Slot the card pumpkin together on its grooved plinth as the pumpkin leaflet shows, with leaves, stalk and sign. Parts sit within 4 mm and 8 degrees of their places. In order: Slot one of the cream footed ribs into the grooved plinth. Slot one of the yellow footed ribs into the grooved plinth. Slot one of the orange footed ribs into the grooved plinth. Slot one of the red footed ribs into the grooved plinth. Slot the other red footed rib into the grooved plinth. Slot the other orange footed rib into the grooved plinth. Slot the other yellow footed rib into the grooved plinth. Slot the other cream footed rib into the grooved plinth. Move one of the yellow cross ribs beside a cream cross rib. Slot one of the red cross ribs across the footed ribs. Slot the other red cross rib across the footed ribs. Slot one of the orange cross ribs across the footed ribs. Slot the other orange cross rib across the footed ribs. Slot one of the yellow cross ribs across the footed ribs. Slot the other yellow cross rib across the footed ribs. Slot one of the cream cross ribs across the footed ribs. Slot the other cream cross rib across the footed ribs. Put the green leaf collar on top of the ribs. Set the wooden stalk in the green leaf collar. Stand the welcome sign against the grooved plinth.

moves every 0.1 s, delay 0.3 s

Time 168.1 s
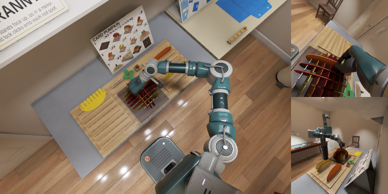C573 R487727325495600496420493440000t515539625i516552626m506544567r490542560l478540554e585663328

R498514498505500494500
R499513498504500495500
R499508498503500497500
hold
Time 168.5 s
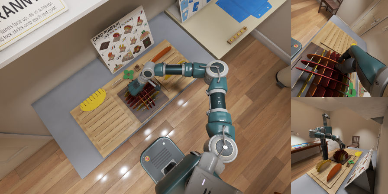C573 R486733325503600502420503440000t515539625i516552626m506544567r490542560l478540554e582664329

hold
hold
hold
hold
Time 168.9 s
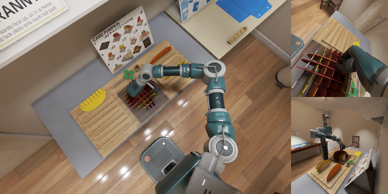C573 R486736325506600505420508441000t515539625i517552626m506544567r490542560l478540554e579664329

hold
hold
Rt501506498i501496499
Rt500502500i500499500
